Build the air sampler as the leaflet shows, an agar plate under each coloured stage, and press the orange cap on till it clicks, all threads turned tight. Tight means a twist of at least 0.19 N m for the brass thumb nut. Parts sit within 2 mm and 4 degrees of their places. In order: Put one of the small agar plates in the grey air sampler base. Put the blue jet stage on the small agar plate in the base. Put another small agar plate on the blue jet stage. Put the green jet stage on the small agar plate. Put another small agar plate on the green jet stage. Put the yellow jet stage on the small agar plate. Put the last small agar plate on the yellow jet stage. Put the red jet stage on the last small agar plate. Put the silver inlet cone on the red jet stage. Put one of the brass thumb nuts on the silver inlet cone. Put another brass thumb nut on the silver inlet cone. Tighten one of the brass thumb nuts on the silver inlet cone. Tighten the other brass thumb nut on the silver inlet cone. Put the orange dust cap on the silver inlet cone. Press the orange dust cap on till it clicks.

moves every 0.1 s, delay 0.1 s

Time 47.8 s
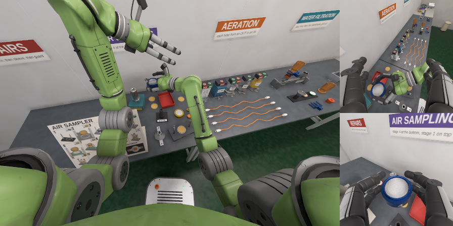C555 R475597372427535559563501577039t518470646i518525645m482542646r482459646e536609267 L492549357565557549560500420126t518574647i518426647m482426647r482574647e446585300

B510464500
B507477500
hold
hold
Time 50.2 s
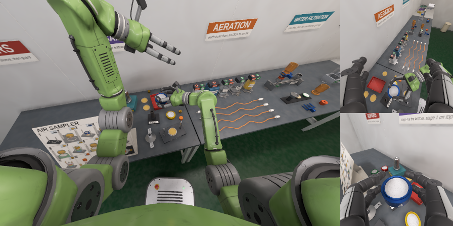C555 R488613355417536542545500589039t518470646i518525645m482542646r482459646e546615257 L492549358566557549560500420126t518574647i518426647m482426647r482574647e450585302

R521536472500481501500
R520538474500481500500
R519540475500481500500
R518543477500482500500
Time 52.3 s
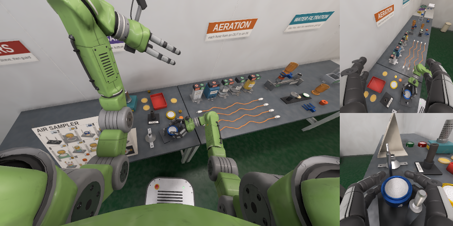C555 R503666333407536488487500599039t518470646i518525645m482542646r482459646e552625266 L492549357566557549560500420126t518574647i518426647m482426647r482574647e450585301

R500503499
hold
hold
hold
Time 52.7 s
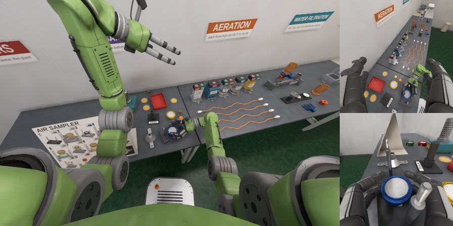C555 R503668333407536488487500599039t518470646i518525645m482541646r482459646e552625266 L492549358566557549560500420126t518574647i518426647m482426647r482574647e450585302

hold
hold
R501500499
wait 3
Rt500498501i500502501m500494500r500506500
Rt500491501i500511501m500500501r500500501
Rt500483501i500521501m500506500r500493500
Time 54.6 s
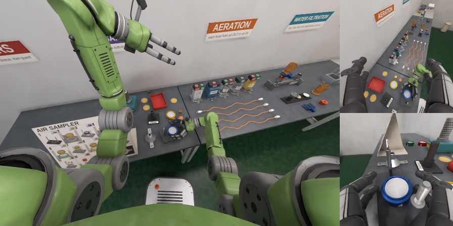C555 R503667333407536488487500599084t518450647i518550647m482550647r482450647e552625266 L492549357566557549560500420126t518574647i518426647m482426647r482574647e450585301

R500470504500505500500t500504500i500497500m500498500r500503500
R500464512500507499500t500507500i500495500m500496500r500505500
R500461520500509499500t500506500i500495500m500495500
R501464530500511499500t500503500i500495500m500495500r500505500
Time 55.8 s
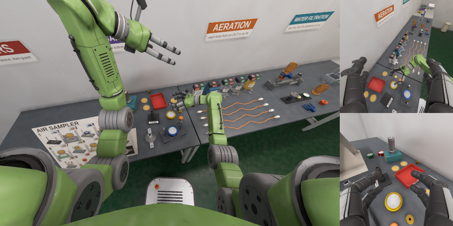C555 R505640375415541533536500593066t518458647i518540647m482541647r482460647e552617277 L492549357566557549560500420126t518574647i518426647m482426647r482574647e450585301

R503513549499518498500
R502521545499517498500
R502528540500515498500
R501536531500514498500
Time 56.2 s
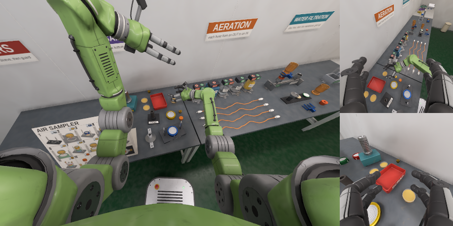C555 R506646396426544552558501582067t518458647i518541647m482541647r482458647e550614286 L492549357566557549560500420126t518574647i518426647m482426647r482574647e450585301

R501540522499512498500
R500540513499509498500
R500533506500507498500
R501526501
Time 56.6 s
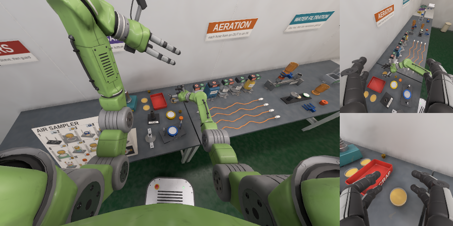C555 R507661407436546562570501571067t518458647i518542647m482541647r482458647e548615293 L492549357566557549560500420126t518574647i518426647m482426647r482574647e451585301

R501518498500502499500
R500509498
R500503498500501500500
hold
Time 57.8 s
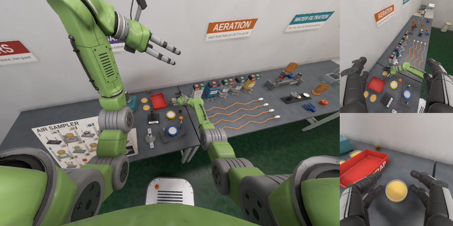C555 R507673408440547565573500568059t518463647i518537647m482537647r482462647e547617295 L492549357566557549560500420126t518574647i518426647m482426647r482574647e451585301

Rt500512500i500488500m500488500r500512500
Rt500500499i500498499m500496499r500503499
Rt500499499i500499499m500494498r500506498
hold
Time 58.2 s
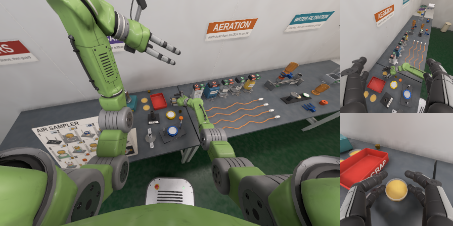C555 R507674408440547565573500568038t518473646i518527646m482533647r482466647e547617295 L492549357566557549560500420126t518574647i518426647m482426647r482574647e451585301

hold
Rr500506499
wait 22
R500492499500499500500
R500483498500498500500
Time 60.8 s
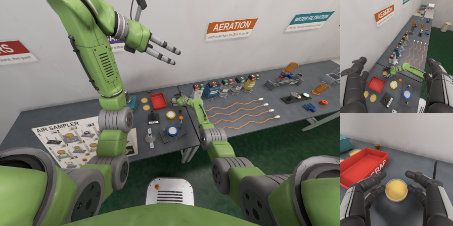C555 R507674408440547565573500568040t518471646i518527646m482533646r482467646e547617295 L492549357566557549560500420126t518574647i518426647m482426647r482574647e451585301

R499473497500497500500
R497466493500494500500
R493458487500491500500
R490456478500489500500
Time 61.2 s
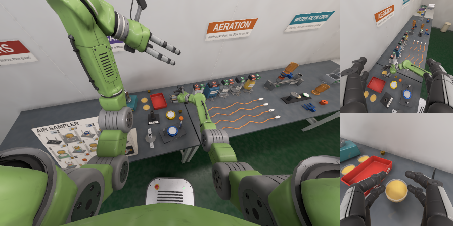C555 R506662406436547561568500573040t518471646i518527646m482533646r482467646e548615293 L492549357566557549560500420126t518574647i518426647m482426647r482574647e450585301

R486459468500486500500
R483466460500483500500
R483475454500482500500
R485483449499481501500
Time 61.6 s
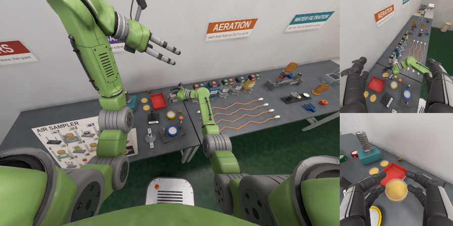C555 R500646392425547546552499585040t518471646i518527646m482533646r482467646e548614286 L492549357566557549560500420126t518574647i518426647m482426647r482574647e450585301

R488490446499480501500
R493495445500480501500
R497499445500480501500
R501502444500480500500
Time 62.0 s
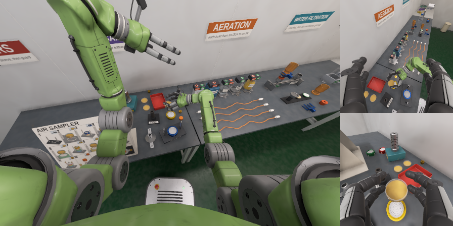C555 R495642369415547525528500596040t518471646i518527646m482533646r482467646e548616277 L492549357566557549560500420126t518574647i518426647m482426647r482574647e451585301

R506506444500481500500
R510510446499482501500
R513516450499484501500
R514522455499486500500
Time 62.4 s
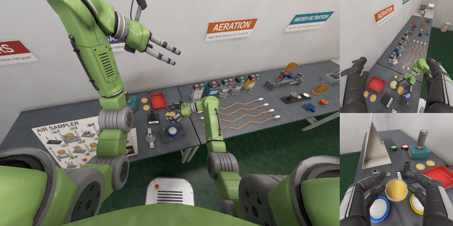C555 R498645345412547502502499600040t518471646i518527646m482533646r482467646e550617268 L492549357566557549560500420126t518574647i518426647m482426647r482574647e451585301

R512527467499489500500
R508529478500491501500
R504525489
R502517496500497500500
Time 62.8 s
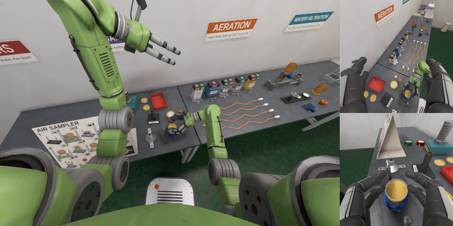C555 R502656333412547490488500599040t518471646i518527646m482533646r482467646e551620263 L492549358566557549560500420126t518574647i518426647m482426647r482574647e450585302

R500509498
hold
hold
hold
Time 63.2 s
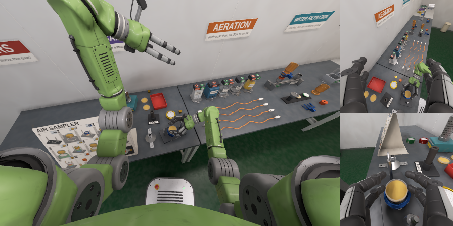C555 R502660332412547488487500599040t518471646i518527646m482533646r482467646e551621263 L492549357566557549560500420126t518574647i518426647m482426647r482574647e450585301

hold
hold
hold
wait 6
R500502500
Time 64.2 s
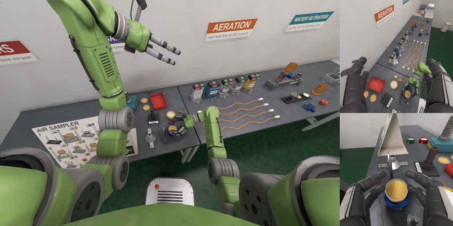C555 R502660332412547488487500599040t518471646i518527646m482533646r482467646e551621263 L492549357566557549560500420126t518574647i518426647m482426647r482574647e450585301

R499504500
R499506500
R500506499
R500505498
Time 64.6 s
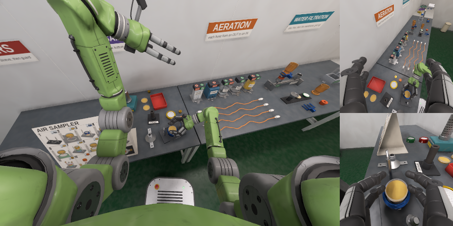C555 R502662333412547488487500599040t518471646i518527646m482533646r482467646e551622264 L492549358566557549560500420126t518574647i518426647m482426647r482574647e450585301

R500503499
R500501499
hold
hold
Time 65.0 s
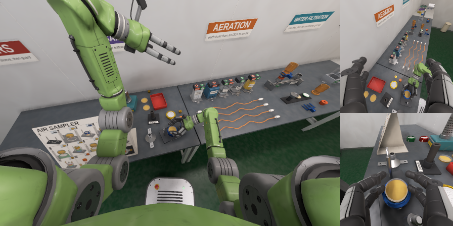C555 R502663333412547488487500599040t518471646i518527646m482533646r482467646e551622264 L492549357566557549560500420126t518574647i518426647m482426647r482574647e450585302

hold
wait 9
Rt500499500m500495499r500505499
Rt500495501i500505501m500499500r500501500
Rt500490501i500511501m500506500r500495500
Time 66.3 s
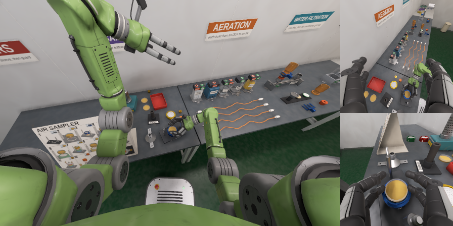C555 R502663333412547488487500599041t518471646i518527646m482533646r482466646e551622264 L492549357566557549560500420126t518574647i518426647m482426647r482574647e450585301

Rt500489501i500513501m500508500r500492500
Rt500492500i500510500m500509500r500492500
Rm500505500r500495500
hold
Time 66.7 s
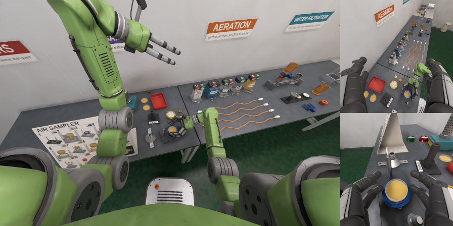C555 R502663333412547488487500599064t518460647i518540647m482540646r482459646e551622264 L492549357566557549560500420126t518574647i518426647m482426647r482574647e450585301

hold
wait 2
R500493499500501500500 L501494496t500496500i500505500m500505500r500495500
R501485500 L502490491t500490500i500510500m500510500r500490500
R505476501500502500500e500498501 L504489481t500488500i500512500m500512500r500488500e503490486
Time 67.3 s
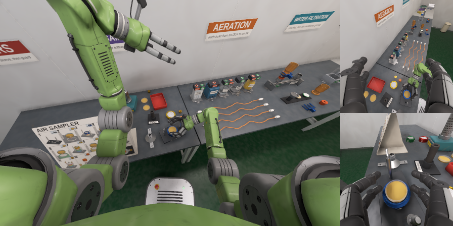C555 R502661333412547489488500599066t518459647i518541647m482541646r482458646e551622263 L492547357566557549560500420126t518572647i518429647m482429647r482571647e451585301

R510468503500504500500e501501500 L506490473t500490500i500511500m500511500r500489500e504491476
R518462507500507499500e502502499 L507492469t500493500i500511500m500511500r500489500e505494474
R525459510500509499500 L507496470t500494500i500510500m500510500r500490500
R531459513500510500500 L506498476t500495500i500504500m500504500r500496500
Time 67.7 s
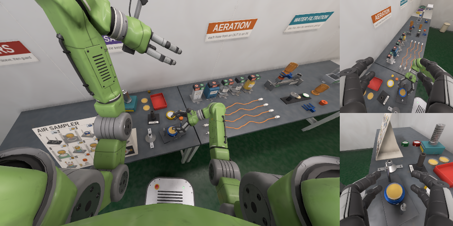C555 R508647336412548496496500600066t518459647i518541647m482541646r482458646e552622262 L495544346565557550560500420100t518559647i518443647m482443647r482557647e452581293

R534460514500511500500 L504499484t500494500i500504500m500504500r500496500
R536462514500512499500 L502500492t500501500i500506500m500506500r500494500
R537463513500512499500 Lt500489501i500524499m500524499r500476499
R539464512500513499500 Lt500499500i500501500m500501500r500499500
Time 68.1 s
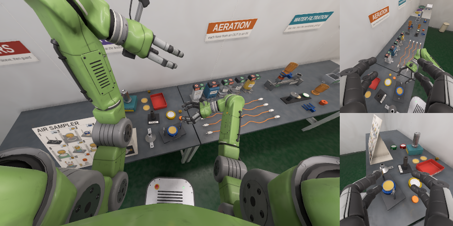C555 R523631342413549511513500599066t518459647i518541647m482541646r482458646e555617263 L496544341566557550560500420089t518555647i518450647m482450647r482550647e453582287

R540465511500515499500 Lt500492500i500506500m500506500r500494500
R540465509500515499500 Lt500502499i500488500m500488500r500512500
R541465508500516499500
R542466507499517499500
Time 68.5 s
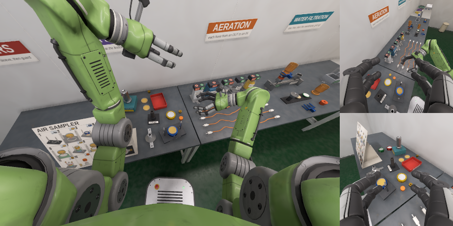C555 R541615348419550529534500594066t518459647i518541647m482541646r482458646e560611264 L496544340566557549560500420079t518549647i518454647m482454647r482546647e453581287

R543467505499517499500
R543467503500517498500e514494504 Le500500500
R543468502500517498500e515495503
R544468500499517499500e515491502 L499499499
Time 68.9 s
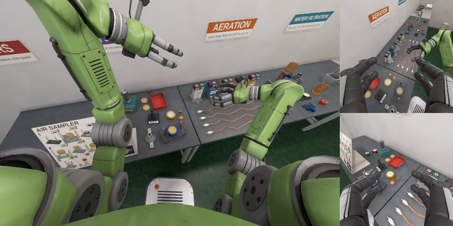C555 R560601351430552548557500582066t518459647i518541647m482541646r482458646e565605264 L496543341566557549560500420086t518551647i518449647m482449647r482551647e453580287

R544468498499518499500e517492504 Le500499500
R543469496499518499500e517492502
R543469495500517499500e517488502
R543469493500516498500e518487503
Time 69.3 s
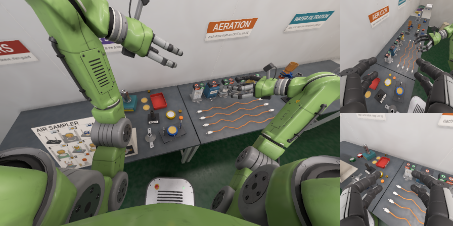C555 R580588350445553564576501565066t518459647i518541647m482541646r482458646e572602265 L496543341566557549560500420086t518551647i518449647m482449647r482551647e453581287

R544470491499516498500e520487503
R544470489499516499500e520486501
R543470487499516499500e520484499
R543471485499515499500
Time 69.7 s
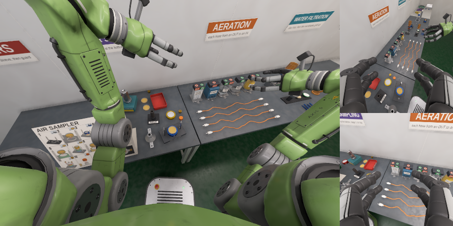C555 R600575347462555574589500545066t518459647i518541647m482541646r482458646e581596266 L496544341566557549560500420086t518551647i518449647m482449647r482551647e453581287

R543471483499514499500
R542471481500513499500
R541472480500512500500
R540473480499511500500
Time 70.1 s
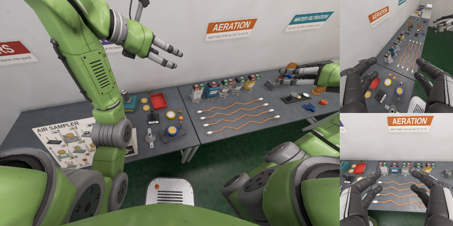C555 R619563340478556580596500527066t518459647i518541647m482541646r482458646e589587264 L496544341566557549560500420086t518551647i518449647m482449647r482551647e453581287

R537475480499510499500
R530480482500507499500
R523484485500505499500
R518486487500504499500
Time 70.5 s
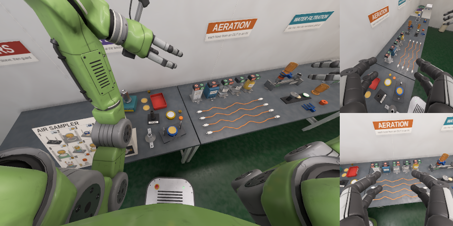C555 R635554332487557581599501515066t518459647i518541647m482541646r482458646e596577261 L496544341566557549560500420086t518551647i518449647m482449647r482551647e453581287

R514488489500504499500
R508493493
hold
hold
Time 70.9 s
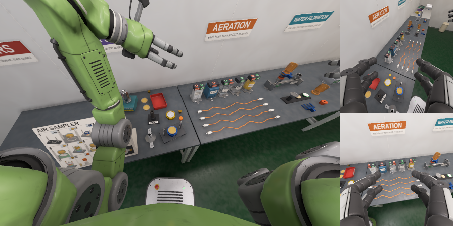C555 R641550329491558581599500511066t518459647i518541647m482541646r482458646e599572259 L496544341566557549560500420086t518551647i518449647m482449647r482551647e453581287

R498499499
hold
hold
R498499498
hold
R498498498
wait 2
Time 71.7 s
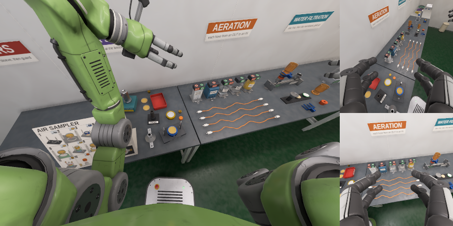C555 R640550329491558581599500511066t518459647i518541647m482541646r482458646e599573259 L496544341566557549560500420086t518551647i518449647m482449647r482551647e453581287

hold
B500502500
B501506500
B502514500
B503522500
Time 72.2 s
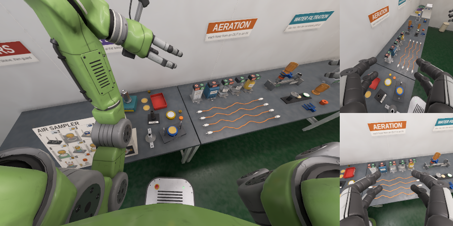C555 R640550329491558581599500511066t518459647i518541647m482541646r482458646e598572259 L496544341565557549560500420086t518551647i518449647m482449647r482551647e452581287

B504529500
B504535500
B505542501
B506548501
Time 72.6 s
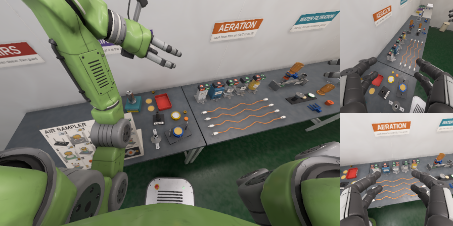C555 R639550329491558581599500511066t518459647i518541647m482541646r482458646e598572259 L495544341565557549560500420086t518551647i518449647m482449647r482551647e451581287

B507554500
B507558500
B508562501
B509565501
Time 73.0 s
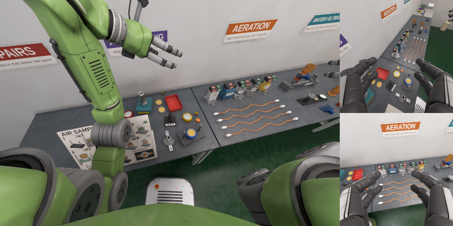C555 R640550329491558581599500511066t518459647i518541647m482541646r482458646e598572259 L495544341565557549560500420086t518551647i518449647m482449647r482551647e451581287

B509568500
B509570500
B509571501
B509572501
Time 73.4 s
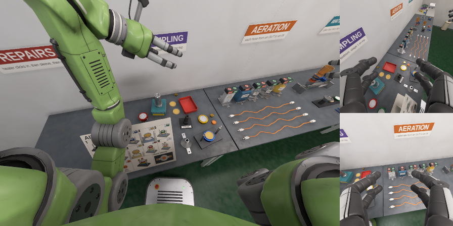C555 R640550329491558581599500511066t518459647i518541647m482541646r482458646e599572259 L496544341566557549560500420086t518551647i518449647m482449647r482551647e452581287

B509572500
B509571500
B508569501
B508566501
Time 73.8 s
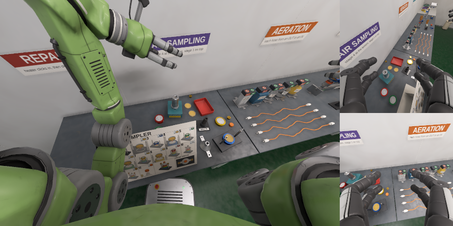C555 R640550329491558581599500511066t518459647i518541647m482541646r482458646e599572259 L496544341566557549560500420086t518551647i518449647m482449647r482551647e453581287

B508562501
B508558500
B507553500
B506549500
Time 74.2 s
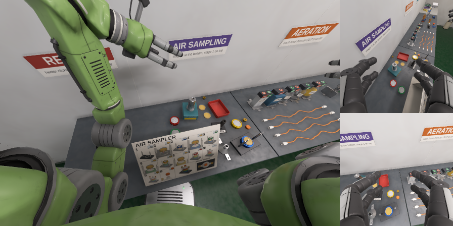C555 R641550329492558581599500511066t518459647i518541647m482541646r482458646e600572259 L496544341566557549560500420086t518551647i518449647m482449647r482551647e454581287

B505543501
B504536501
B504529500
B503522500
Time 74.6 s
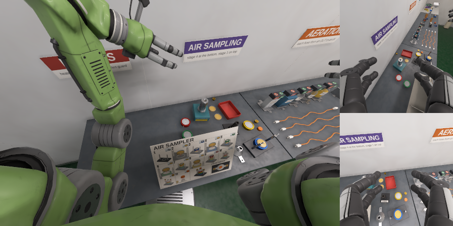C555 R641550329492558581599499511066t518459647i518541647m482541646r482458646e600572259 L496544341566557549560500420086t518551647i518449647m482449647r482551647e454581286

B502515500
B501508500
hold
hold
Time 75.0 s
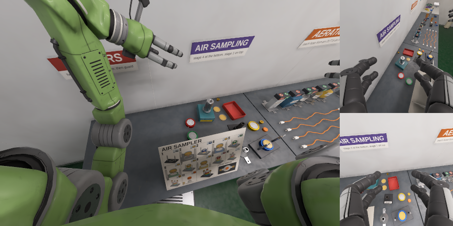C555 R641550329492558581599499511066t518459647i518541647m482541646r482458646e600572259 L496544341566557549560500420086t518551647i518449647m482449647r482551647e454581286

hold
hold
hold
L497501499
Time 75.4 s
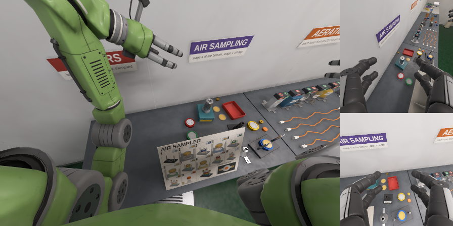C555 R640550329491558581599500511066t518459647i518541647m482541646r482458646e599572259 L496544341565557549560500420086t518551647i518449647m482449647r482551647e452581287

L501507498
L506514496500501500500
L510522495501502499500
L513529494501502499500
